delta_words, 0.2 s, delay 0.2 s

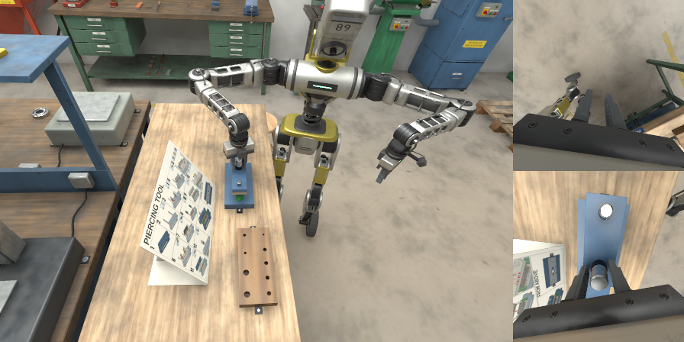R -29 786 770, 0 100 1, 92 0 38, 36. L 517 746 693, 0 100 -1, -72 0 -69, 23. Base. Camera 921, 4 73 69, 100 -5 0

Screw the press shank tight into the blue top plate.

R right 0 close 36 B500500500
